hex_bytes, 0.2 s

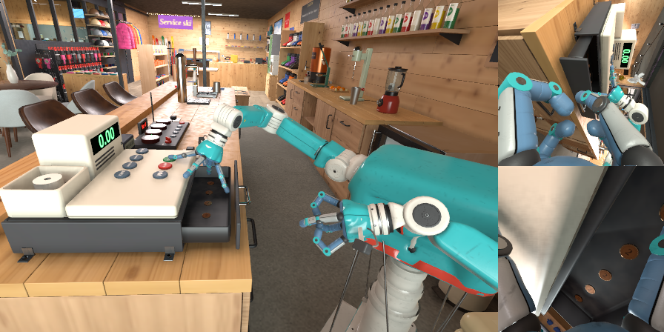R -146 372 713, -43 86 -28, 89 34 -31, 126, tips 0 -105 98, 104 0 100, 0 102 102, -104 0 100. L 135 331 454, -90 33 28, -43 -70 -57, 6, tips 0 0 123, 19 0 91, 0 -19 91, -19 0 91. Camera 432, 2 41 91, 100 -5 0

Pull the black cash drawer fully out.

89A81B7C07798EC6AB00080080080080080080080080C7ED8008008007D786594C6F3765788F41800800800800800800800800800800800800
